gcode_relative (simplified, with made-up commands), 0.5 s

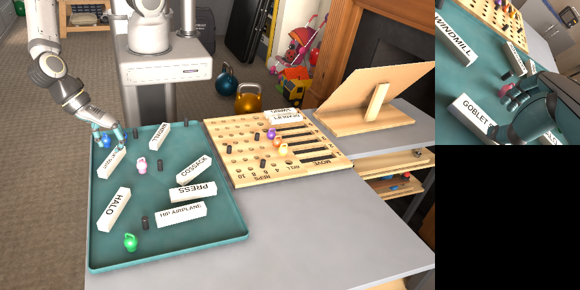R 421 -151 70, 0 0 -100, 48 88 0, 33, tips 12 17 105, 18 62 105, 3 62 106. Base. Camera 1096 -95 548, -76 26 -60, 29 96 5

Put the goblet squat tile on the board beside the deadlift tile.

G91 G1 X-0.5 Y-0.2 Z-32.0 A0.0 B0.0 C-0.5 S32.6
